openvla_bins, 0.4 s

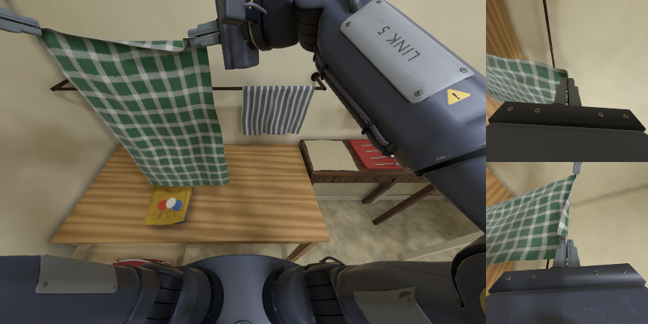R -88 -238 310, -85 -22 48, -11 -83 -56, 2. L -392 -248 295, 24 -38 89, 11 -90 -41, 2. Base. Head 0 49. Camera 1597, 0 -66 -75

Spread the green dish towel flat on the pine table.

135 114 165 139 113 158 0 135 109 164 130 129 129 0 128 128 128 128 128
